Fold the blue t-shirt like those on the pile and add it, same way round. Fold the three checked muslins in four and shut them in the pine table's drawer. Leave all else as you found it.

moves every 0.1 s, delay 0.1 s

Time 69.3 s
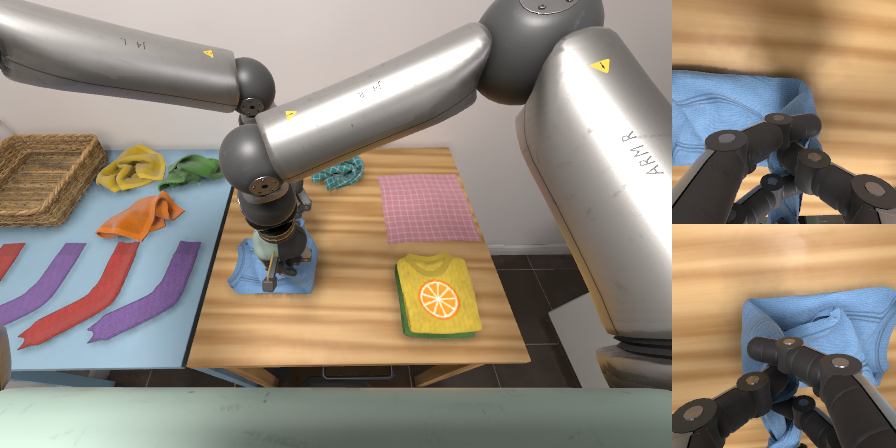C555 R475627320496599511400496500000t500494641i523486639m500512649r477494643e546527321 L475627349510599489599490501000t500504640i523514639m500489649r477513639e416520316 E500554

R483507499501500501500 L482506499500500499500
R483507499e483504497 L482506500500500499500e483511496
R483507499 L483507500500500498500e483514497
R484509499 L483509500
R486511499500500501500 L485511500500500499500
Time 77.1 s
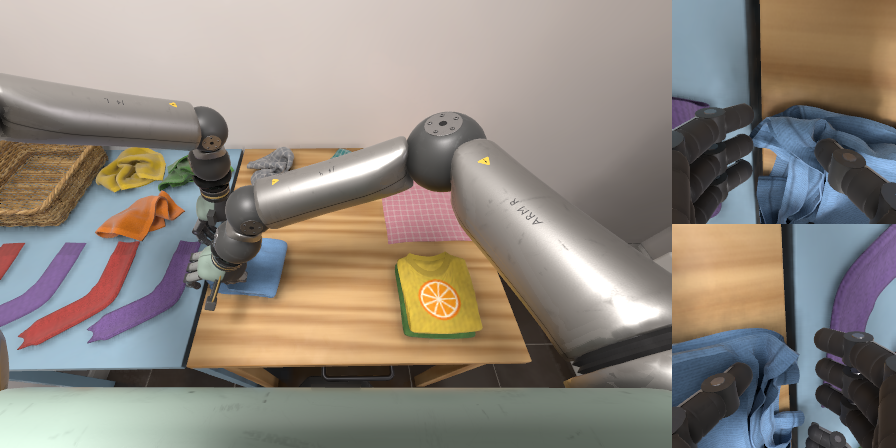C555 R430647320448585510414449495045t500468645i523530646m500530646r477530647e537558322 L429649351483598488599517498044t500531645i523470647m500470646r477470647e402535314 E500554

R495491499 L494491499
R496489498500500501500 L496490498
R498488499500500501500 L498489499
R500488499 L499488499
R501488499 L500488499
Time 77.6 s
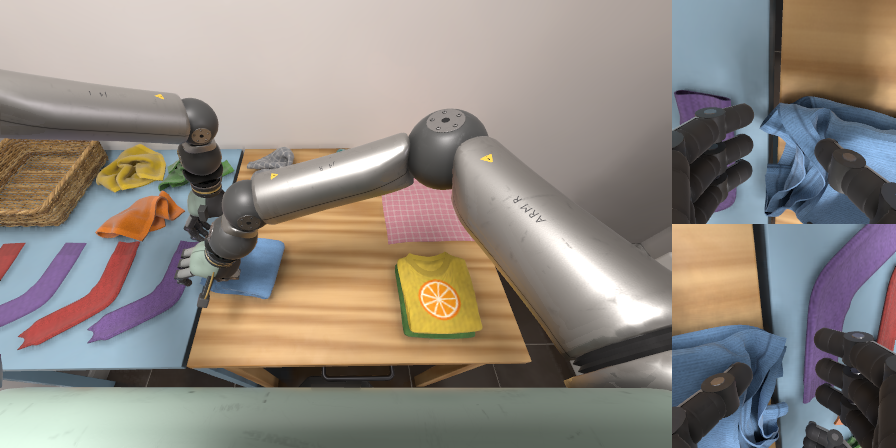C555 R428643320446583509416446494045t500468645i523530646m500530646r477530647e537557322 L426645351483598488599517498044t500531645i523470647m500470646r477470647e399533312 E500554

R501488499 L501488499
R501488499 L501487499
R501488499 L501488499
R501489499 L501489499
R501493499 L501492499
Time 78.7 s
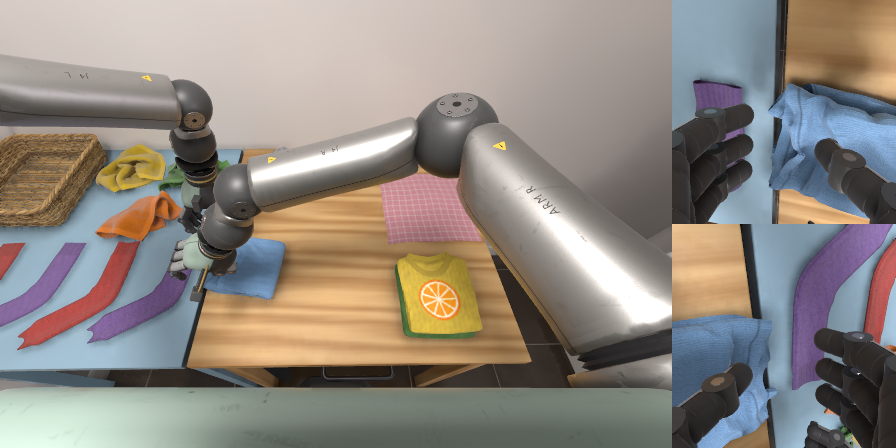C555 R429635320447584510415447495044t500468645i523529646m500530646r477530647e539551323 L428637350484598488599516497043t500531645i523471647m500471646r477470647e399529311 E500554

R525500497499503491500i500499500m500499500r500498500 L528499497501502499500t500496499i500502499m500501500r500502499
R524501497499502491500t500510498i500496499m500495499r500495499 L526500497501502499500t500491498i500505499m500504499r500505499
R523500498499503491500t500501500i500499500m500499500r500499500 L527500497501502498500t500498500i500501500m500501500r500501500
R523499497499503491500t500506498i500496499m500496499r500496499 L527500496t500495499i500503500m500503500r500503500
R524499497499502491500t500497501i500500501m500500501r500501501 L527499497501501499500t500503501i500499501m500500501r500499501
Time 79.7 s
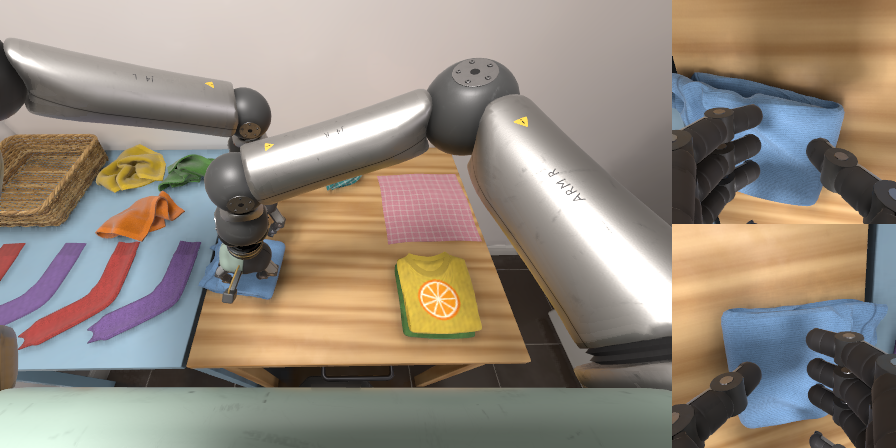C555 R455637318479597510403478507032t500474645i523524647m500524647r477524647e538543323 L457638348487599492599512491032t500526645i523476647m500476647r477476647e413530318 E500554

R516515498499503492500 L522512497501503499500
R510519498499502495500e492506498 L514517498
R504522499 L505521498
R501514499 L500514499
L500504499
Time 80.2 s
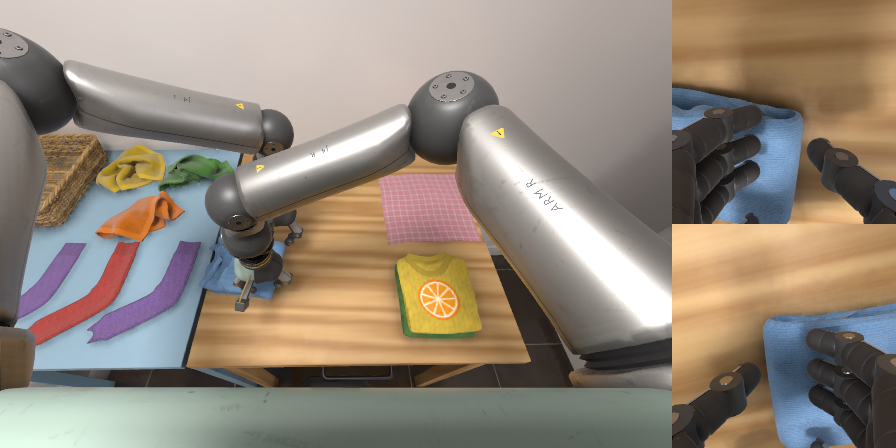C555 R462648318491599510401490512032t500474645i523524647m500524647r477525646e534547321 L465648347489599494599511487033t500526645i523476647m500476646r477476646e419536322 E500554

hold
hold
R501499499
hold
R501502500 L500501499
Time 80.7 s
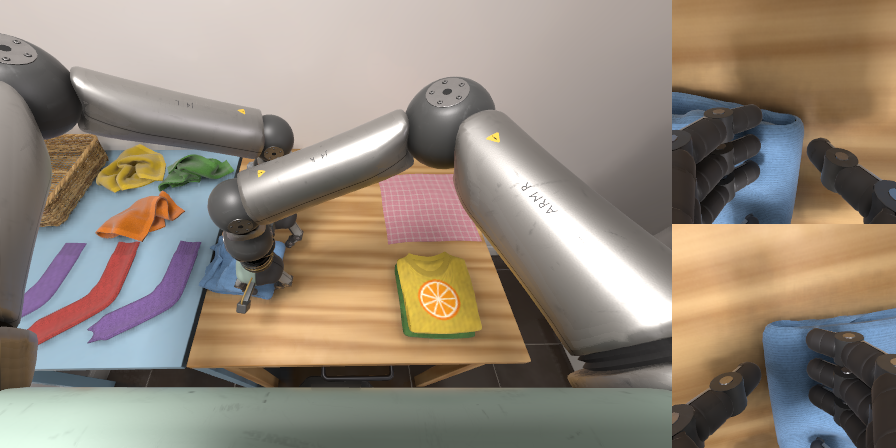C555 R462649318491599510401490512032t500474645i523524647m500524647r477525646e534548322 L465649347489599494599510487033t500526645i523476647m500476646r477476646e419537322 E500554

R500505499 L500505498
R500507499 L500507497501500500500
R501507499 L500507497
R501506499501500500500 L500505497
L500502498
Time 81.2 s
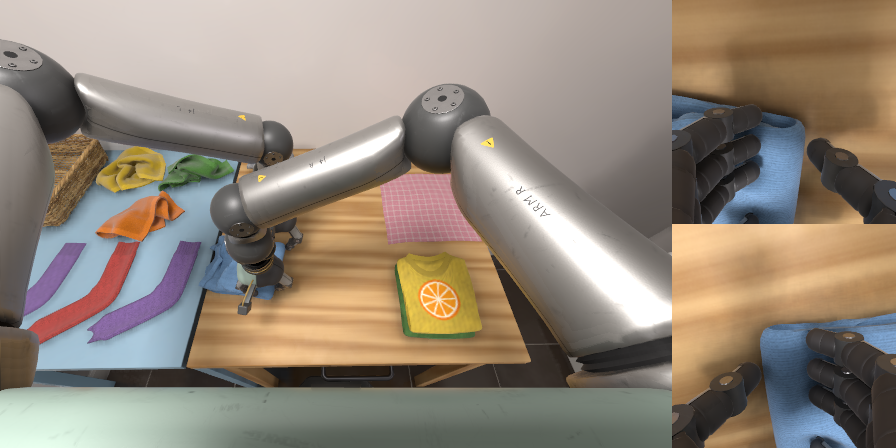C555 R461651318491599510401490512032t500474645i523524647m500524647r477525646e534550321 L465651346489599495599510487033t500526645i523476647m500476646r477476646e419539322 E500554

hold
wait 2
L501500499
R501501499 L501501499
R501502500 L500502499
R500502500 L500502499
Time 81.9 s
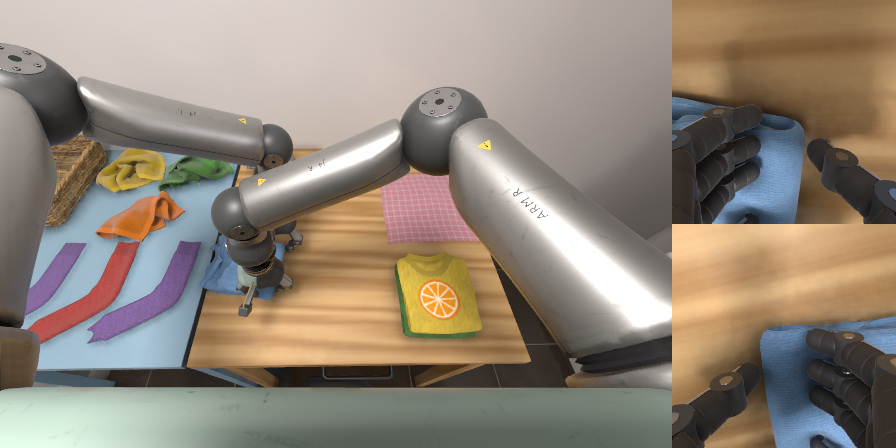C555 R461653318491599510401490512032t500474645i523524647m500524647r477525646e533550321 L465653346489599495599510487033t500526645i523476647m500476646r477476646e419540322 E500554

R500501499 L500502499
R501501499 L500502499
R501502499 L501502499
R501502499 L501503498
R500502499 Lm500499501
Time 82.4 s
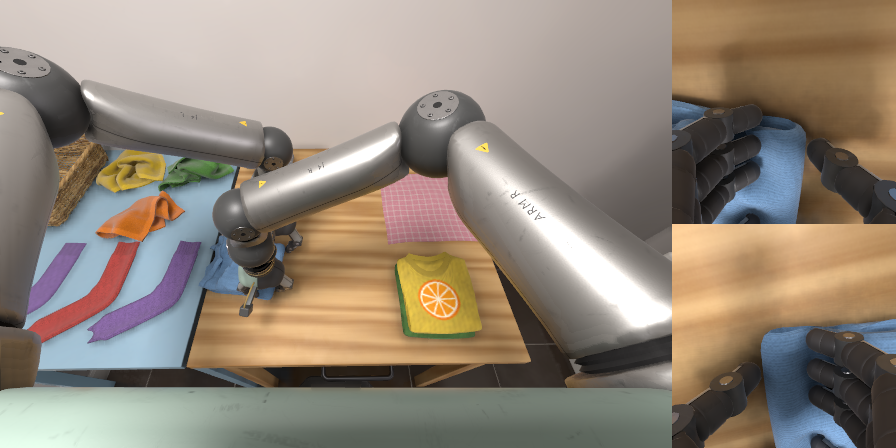C555 R461654318491599510401489512032t500474645i523524647m500524647r477525646e533551321 L465654346489599495599510487032t500526645i523476647m500476646r477476646e419541322 E500554

Rr500500501 L500501499r500499501
hold
R501501499i500501500m500501500
L500502499
hold
Lm500498501r500498501
Ri500501500m500502500
hold
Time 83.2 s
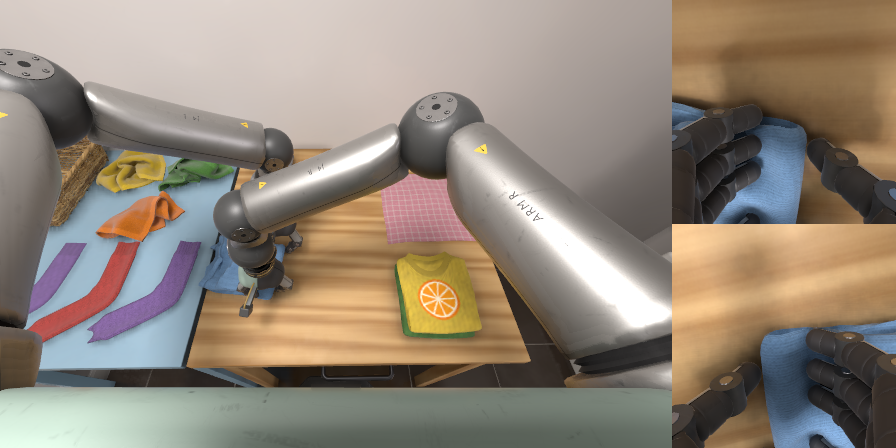C555 R461655318490599511401489512032t500474645i523524647m500524647r477524647e533552321 L464655346489599495599511487032t500526645i523476647m500476646r477476647e419541323 E500554

Rt500503500i500497500m500497500r500497500 Lt500497500i500503500m500502500r500502500
Rt500505500i500495500m500496500r500494500 Lt500495500i500505500m500505500r500505500
R500501499m500496500 Lt500495500r500505500
Rt500505500i500495500m500495500r500495500 Lt500495500i500505500m500505500r500505500
Rt500505500i500495500r500494500 L501501498t500495500i500505500m500505500r500505500
R502502499t500505500i500495500m500496500r500494500 Lt500495500i500505500r500505500
Rt500505500i500495500m500495500r500494500 Lt500495500i500505500m500505500r500505500
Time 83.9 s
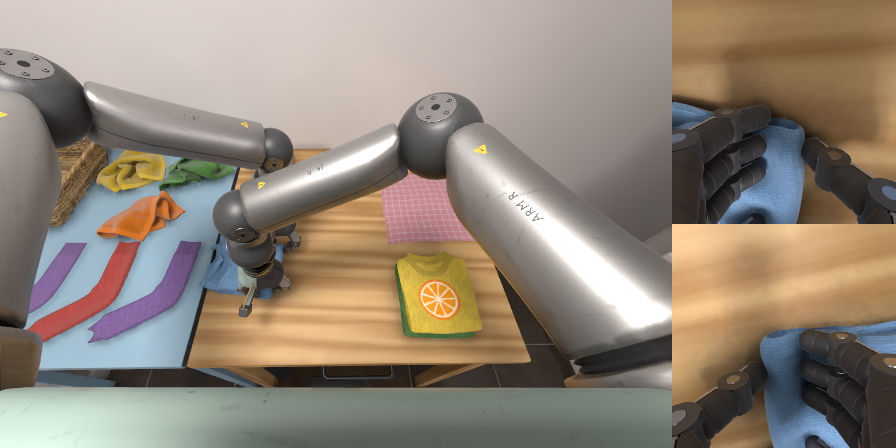C555 R461655318490599511401489512022t500480645i523519647m500519646r477519647e533552321 L464655346488599495599511487022t500520645i523482647m500480646r477481647e419541322 E500554

Rt500505500i500495500r500494499 Lt500495500i500505500m500505500r500506500
Rt500505500i500495500m500495500r500493499 Lt500495500i500505500m500505500
Rt500506500i500494500m500495500 Lt500495500i500505500m500505500r500506500
Rt500506500i500494500m500494500r500494500 Lt500494500i500505500m500506500r500507500
Rt500507499i500493499m500494499r500494499 Lt500494499i500505500r500507499
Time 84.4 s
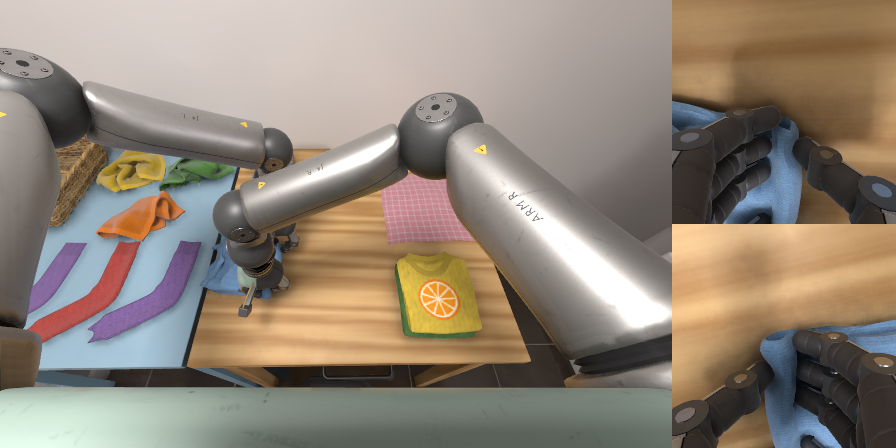C555 R460655318490599511401489511015t500484646i523515647m500516647r477513647e533552321 L464655346488599495599511487014t500515645i523489647m500484647r477484647e419541323 E500554

R503503500t500507499i500493499m500493499r500494499 Lt500493499i500505500m500507499r500502499
Rt500502499i500493499m500493499r500493499 Lt500493499i500505500m500502499
Ri500493499m500498499 L502502499i500506500
R503502499i500499499r500493499 Lt500498499i500503500m500503499
Rt500513495i500495497m500494497r500494497 Lt500490495i500504498m500509498r500507498
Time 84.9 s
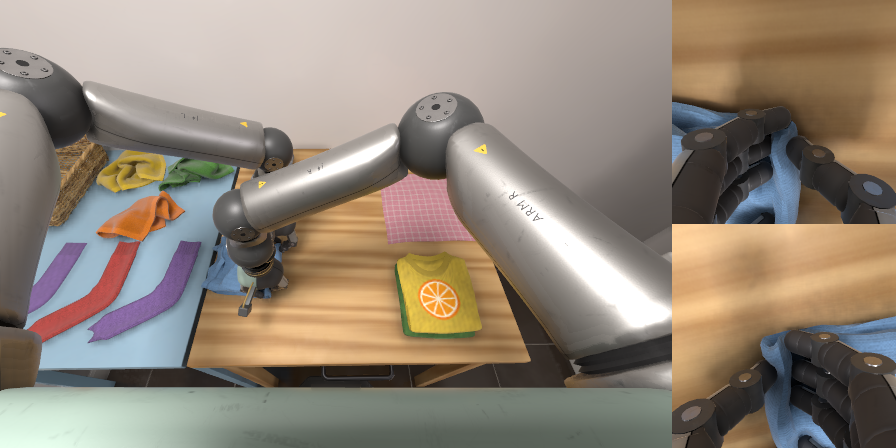C555 R460654319490599511401489511009t500486646i523509647m500512647r477509648e533552322 L464655346488599495599511487008t500510646i523496647m500485647r477486647e419541323 E500554

Rt500524489i500489495m500488496r500489495 Lt500479488i500509494m500515495r500514495
Rt500532482i500484493m500482493r500484492 Lt500470481i500514492m500520492r500519492
Rt500530482i500485493 Lt500474483r500516493
Li500506497
R502503499r500485492 L501501499t500480486
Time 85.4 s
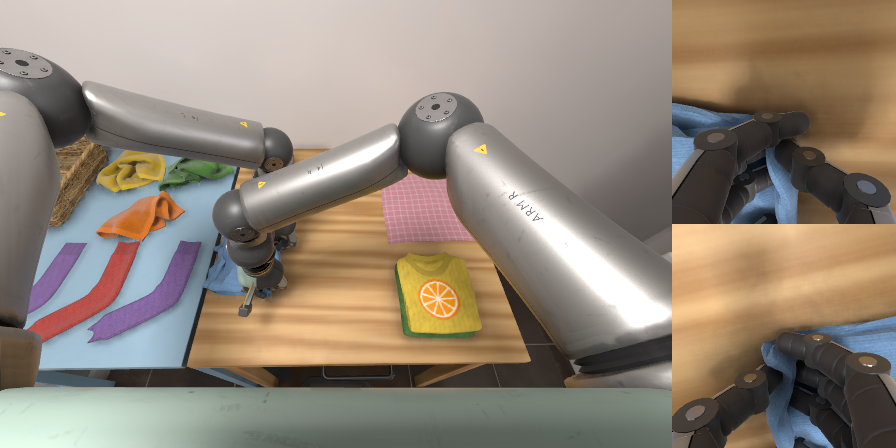C555 R461654319490599511401489511005t500491645i523504645m500513647r477507647e533552321 L464654346488599495599511487001t500502642i523507641m500484648r477492645e419541323 E500554

R501503499 L500501499r500512495
R501502499 L500502500
Ri500491496 L500502500t500480487
R501502499
R500502499 L499502499
hold
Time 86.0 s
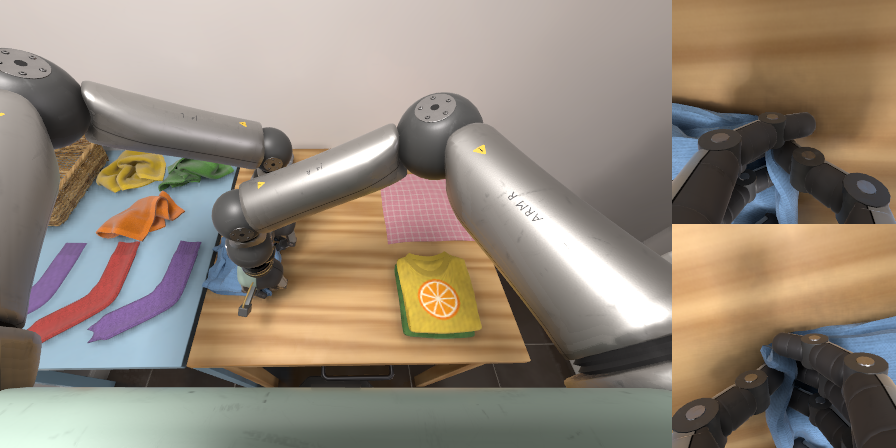C555 R460655319490599511401489511004t500491644i523502644m500514647r477506646e532552321 L464654346489599495599511487000t500501641i523511639m500484648r477492645e419541323 E500554

R500502499 L499501500
hold
R500502499 L499502500
R499502499 L498502500
hold
hold
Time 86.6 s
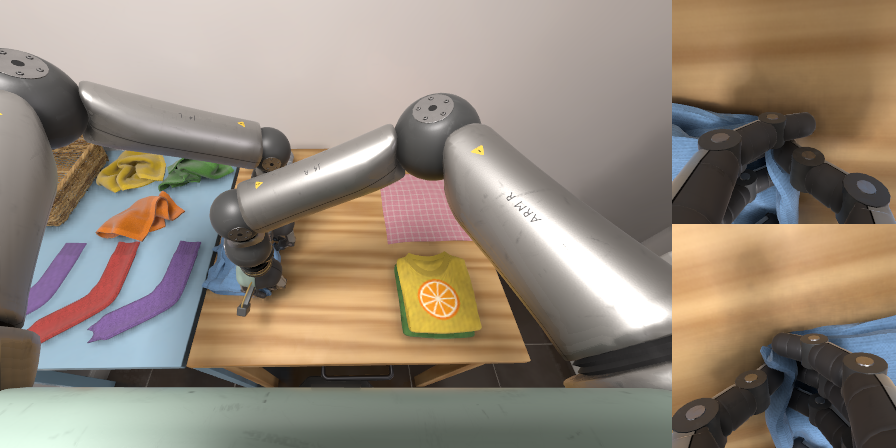C555 R460655319490599511401489511004t500492644i523501644m500514647r477506646e532552321 L463654346489599495599511487000t500502641i523511639m500484648r477493645e418541322 E500554

R499502499
hold
hold
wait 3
R500495499 L499495500
R500488499 L499487500
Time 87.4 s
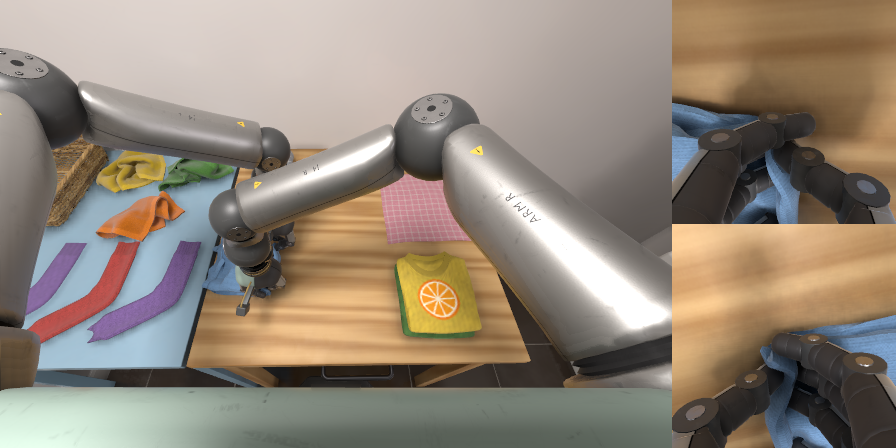C555 R459654319491599511401489511004t500492644i523501644m500514647r477506646e531552321 L463654346489599495599511487000t500501641i523511639m500484648r477493645e418541322 E500554

R500484499m500480492 L499483499
R501482498 L501482499m500522491
R501482497 L502482499
R501482498 L501482500r500511495
R501482499 L501482500
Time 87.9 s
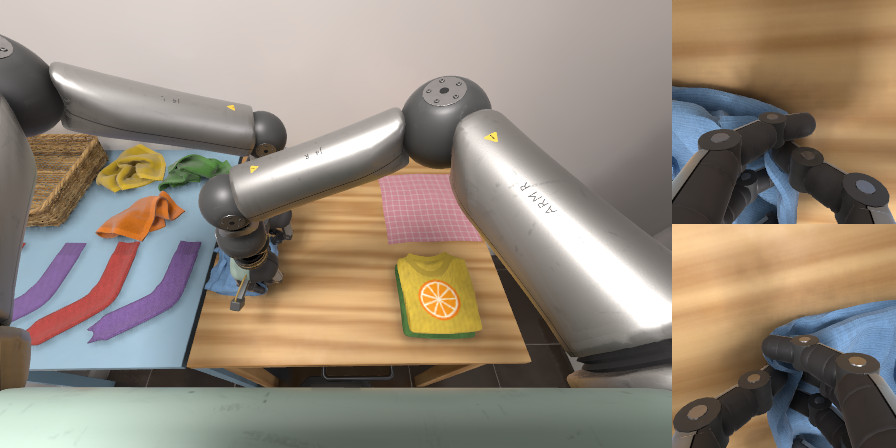C555 R459646318491599510401489511003t500494643i523495641m500515648r477506646e533547321 L463646346489599495599510487000t500501641i523511639m500483648r477493645e416536321 E500554

R501483499 L501482499
R501483499 L501482499
R501484499 L501484500
R501490499 L501489500
hold
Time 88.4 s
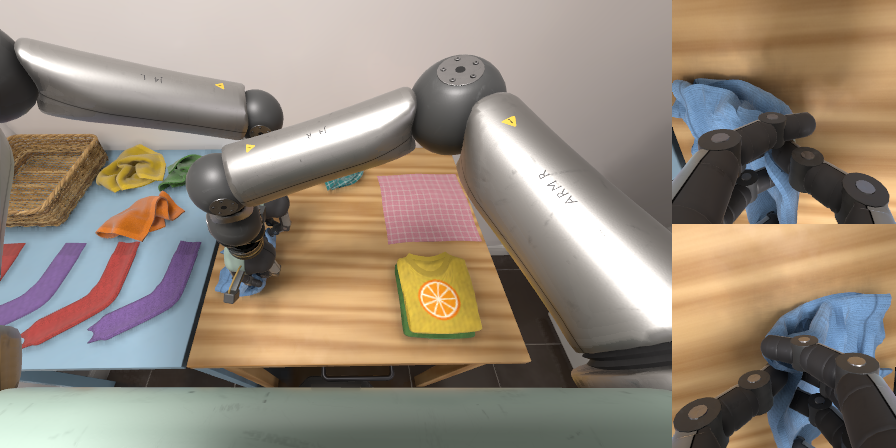C555 R460637319491599510401489511003t500494643i523495641m500515648r477506646e534542321 L463637346489599495599510487000t500501641i523511639m500483648r477494645e415530319 E500554

hold
Rm500478491
hold
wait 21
R502487499e501489499 L502487499
R502475500499500499500e501476497 L502475500499500499500
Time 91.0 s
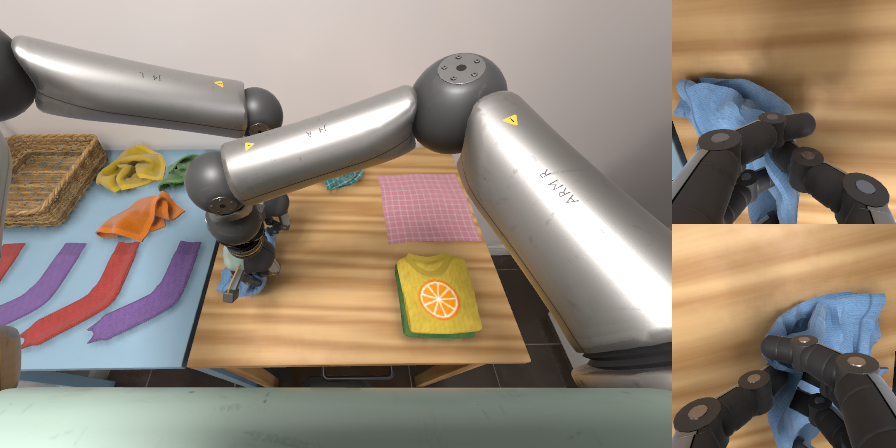C555 R459637319491599510401490511003t500494643i523495641m500515648r477506646e534541321 L463636346489599495599510487000t500501641i523511639m500483648r477494645e414530319 E500554

R502470500e498470494 L502470500
R502471499500500498500e499473494 L502471500499500499500e501479493
R502471499e500474493 L502472500499500499500e504474492
R502471500499500499500e501472492 L503471501499500499500e503478492
R505472502499499499500e504476494 L504472501499498499500e501485494
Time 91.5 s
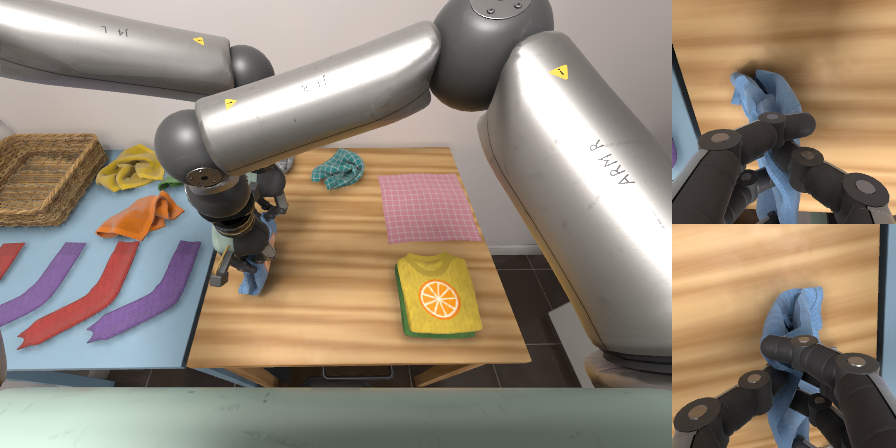C555 R460620319493599510401492511003t500494643i523494641m500515648r477506646e534526318 L464620346491599493599508487000t500501641i523511639m500483648r477494645e414519315 E500554

R508473503500497499500 L505473502499496498500e502487495
R511475503500495498500 L506475504500495499500e505485495
R514476504500494498500e511479494 L507475505500494499500e509482494
R515475505500494499500e513474491 L508475505500493499500e509485495
R515475505500493499500e513477492 L509475505500493499500e507490497
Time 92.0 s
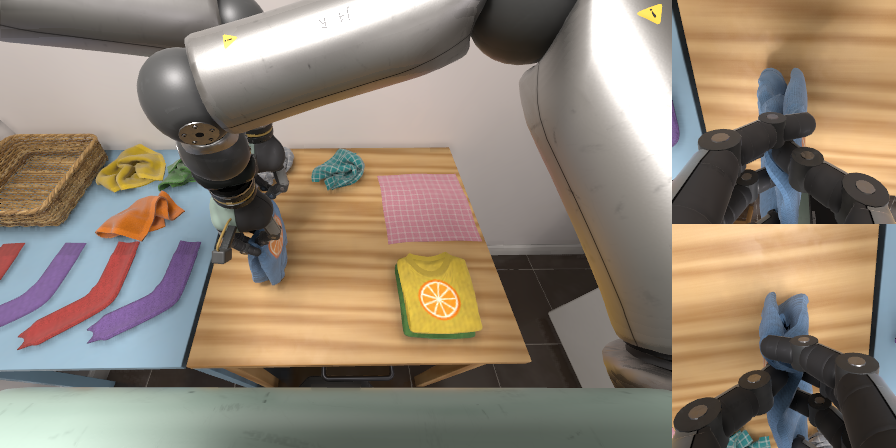C555 R466606321495599509400495503003t500494643i523494640m500515648r477506646e539514315 L466606348494599492600505495000t500501641i523511639m500483648r477494645e415509311 E500554

R515478504500493498500e513484494 L509477505500492498500e507492498
R516481506500492499500e514488496 L508481506500491499500e509490497
R518488507500491499500 L509488506500490499500e512491498
R521493507501490499500 L511493506500489499500e510496501
R522496508501489499500 L511496505500489499500
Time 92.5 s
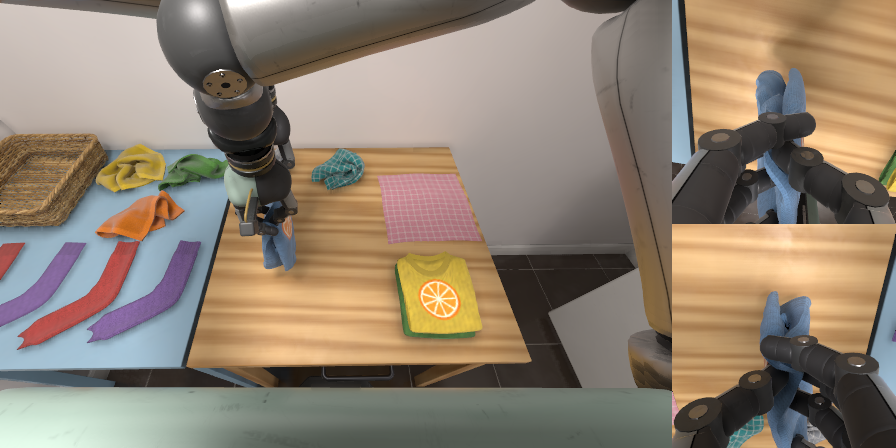C555 R474597325496600508401497488003t500495643i523494640m500515648r477506646e547505312 L471597352498600491599503512000t500501641i523511639m500483648r477494645e419503309 E500554

R522497508501489499500 L511497505500489499500
R522497508501488499500 L511497505500489499500
R522496508501488499500 L511496506500488499500
R522496507501489499500 L510496505500488499500
R522496507501489499500 L511496505500488499500
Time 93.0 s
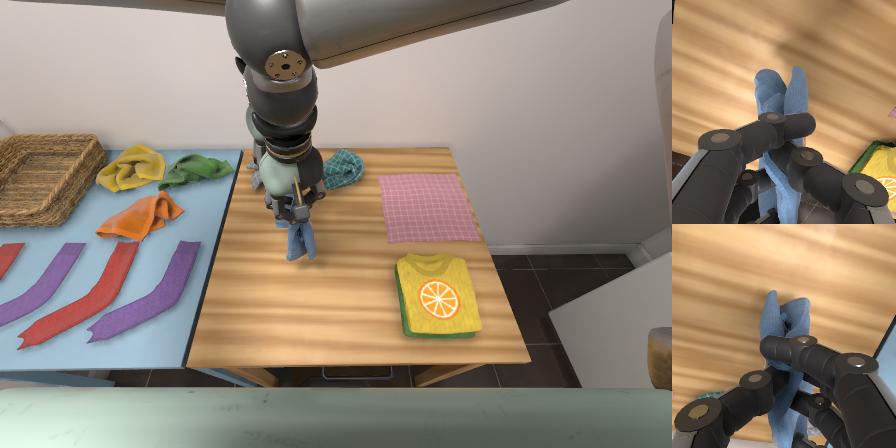C555 R484595330495599509405498468003t500495643i523494640m500516648r477506646e558502312 L476595355502600491595501531000t500500641i523511639m500483648r477494645e422505311 E500554

R521497509501489499500 L512497505500489499500
R521499510500489499500 L511498504500489499500t500481487
R521500510500489500500t500523485e519498497 L511499504499488500500e510501503
R521499510501488500500 L512500504499488500500m500523491e514497501
R522499509501488500500r500486493 L513499503500489500500
